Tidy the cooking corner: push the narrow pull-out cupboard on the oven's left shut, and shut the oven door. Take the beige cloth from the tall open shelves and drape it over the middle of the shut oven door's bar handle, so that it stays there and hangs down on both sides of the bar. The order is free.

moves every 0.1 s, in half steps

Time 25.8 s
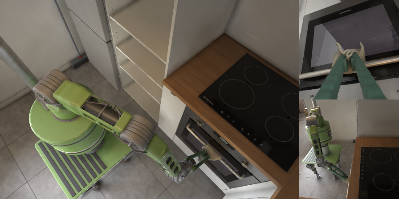C561 R590812321568561541449500586004e489680312

hold
R500500500498502501540
R500502500498502501540
R501502502500500500540
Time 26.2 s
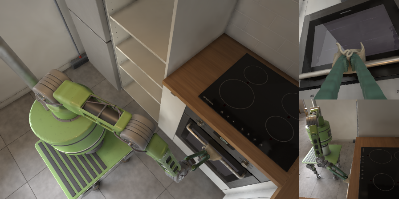C561 R590812321568562540449500586008e489679312

R500504500502500499540
R500504500500500500540
R500502500500500500540
R500502500500500500540
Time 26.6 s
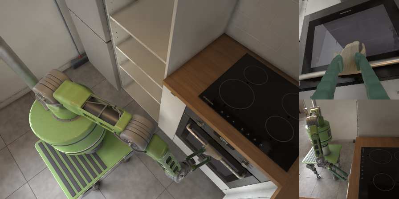C561 R590813321568561540449500586038e489680312

R500504500500500500540
R498502501500500500540
R486492496499500502540
R472480489497500505540
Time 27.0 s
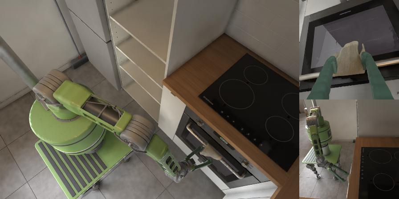C561 R589813321568562540449500586074e489679312

R454474486496500507540
R442476485494500510540
R435474483495498512540
R432474480495498512539
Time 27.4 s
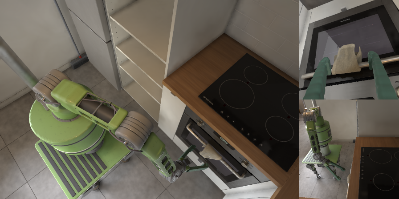C561 R577807317564568537450500586110e486666309

R434476479495498512500
R439478484495498512500
R453482486496498509500
R468488490498500507500
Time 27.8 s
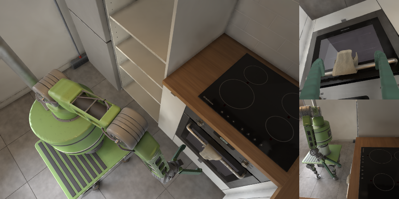C561 R564802313559573534449500586140e481654307

R484496496
R496498499
hold
hold
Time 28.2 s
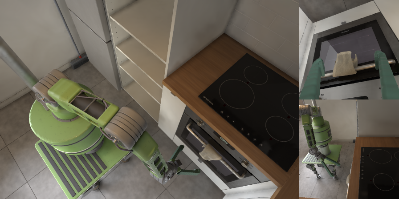C561 R562801312558574534450500586140e481652307

hold
hold
hold
hold
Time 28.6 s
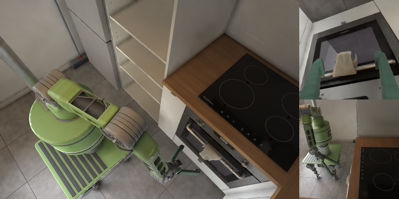C561 R562801312558574534449500586140e481652307

hold
hold
hold
hold
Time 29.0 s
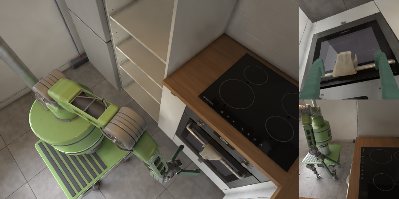C561 R562801312558574534449500586140e481652307

hold
hold
hold
hold
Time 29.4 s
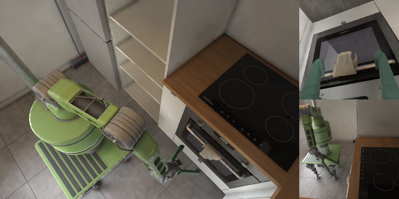C561 R562801312558574534449500586140e481652307

hold
hold
hold
hold
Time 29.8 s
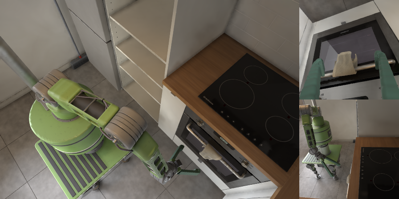C561 R562801312558574534449500586140e481652307

hold
hold
hold
hold
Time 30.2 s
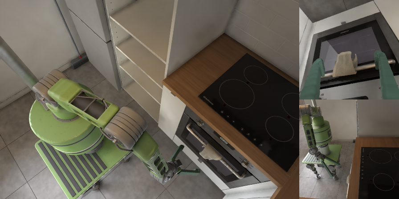C561 R562801312558574534449500586140e481652307

done
